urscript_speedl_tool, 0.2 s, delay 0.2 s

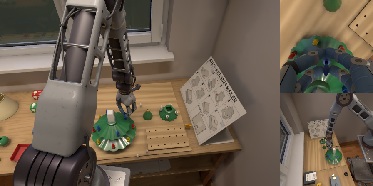R -78 749 583, 0 100 0, 70 0 -71, 0, tips 18 -8 147, 18 5 146, -18 11 147, -18 -13 147. Base. Camera 908, -1 73 69, 100 2 0

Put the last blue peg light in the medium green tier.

speedl(in_tool([0.001, 0.000, 0.035, 0.00, 0.00, 0.00]), a=5)
rq_move(254)
set_thumb([0.000, -0.025, 0.004])
set_index([0.000, 0.039, 0.008])
set_middle([0.000, 0.022, 0.000])
set_ring([0.000, -0.018, 0.001])
set_base([0.000, 0.000, 0.00])
